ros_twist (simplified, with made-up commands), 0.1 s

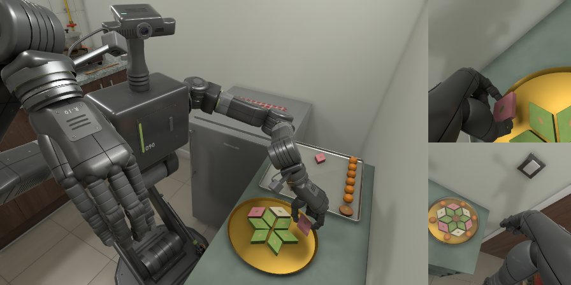R 424 -322 398, 0 0 -100, 100 0 0, 96, tips 15 -12 123, 21 106 124, 4 106 125, -13 107 122, -28 104 102. L 565 114 56, -1 1 -100, -99 -17 1, 19, tips 15 -22 124, 15 -69 126, 7 -44 66, -10 -41 60, -21 -41 54. Base. Camera 669 -420 655, -53 63 -57, 76 66 2

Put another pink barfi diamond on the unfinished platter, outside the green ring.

right_twist: {linear: {x: 0.000, y: 0.000, z: 0.000}, angular: {x: 0.00, y: 0.00, z: 0.00}}
right_gripper: {position: 0.096}
right_thumb: {thumb_x: 0.000, thumb_y: 0.000, thumb_z: 0.000}
right_index: {index_x: 0.000, index_y: 0.000, index_z: 0.000}
right_middle: {middle_x: 0.000, middle_y: 0.000, middle_z: 0.000}
right_ring: {ring_x: 0.000, ring_y: 0.000, ring_z: 0.000}
right_little: {little_x: 0.000, little_y: 0.000, little_z: 0.000}
left_twist: {linear: {x: -0.002, y: -0.005, z: 0.003}, angular: {x: 0.00, y: -0.03, z: 0.02}}
left_gripper: {position: 0.005}
left_thumb: {thumb_x: 0.000, thumb_y: 0.000, thumb_z: 0.000}
left_index: {index_x: 0.000, index_y: 0.000, index_z: 0.000}
left_middle: {middle_x: 0.000, middle_y: 0.000, middle_z: 0.000}
left_ring: {ring_x: 0.000, ring_y: 0.000, ring_z: 0.000}
left_little: {little_x: 0.000, little_y: 0.000, little_z: 0.000}
cmd_vel: {linear: {x: 0.000, y: 0.000}, angular: {z: 0.00}}
